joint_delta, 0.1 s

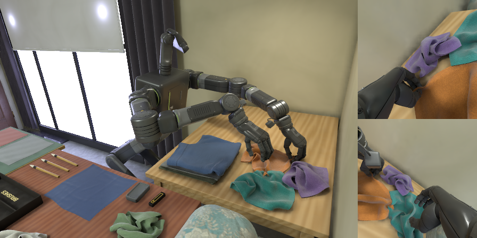R joints 105 50 -87 99 -119 71 -124, 621 -237 907, 7 0 -100, 100 -5 7, 35, tips 15 22 124, 21 72 125, 4 72 125, -13 73 122, -28 75 110. L joints 98 -2 -94 39 75 -57 33, 715 -26 794, -8 2 -100, -97 24 8, 0, tips 17 -45 120, 22 -59 124, 5 -59 124, -13 -57 122, -27 -58 110. Torso joints 171. Base. Camera 812 -1046 1413, -50 77 -40, 85 52 -7

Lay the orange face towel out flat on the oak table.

R500500500499500500499501t500500500i500500500m500500500r500500500l500500500 L499491504483508489486500t504472484i498522491m500511496r500502500l500502500 B500500500
